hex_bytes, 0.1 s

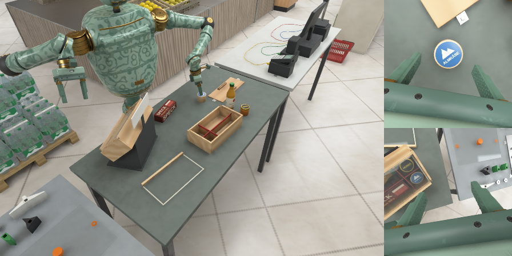R -487 605 846, 12 86 -49, -59 -34 -74, 80. L 35 929 1378, 20 98 2, 13 0 -99, 92. Base. Camera 1020, -1 68 74, 100 2 0

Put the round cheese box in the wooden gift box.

8008008008008008004678058058598008008002A7800800800
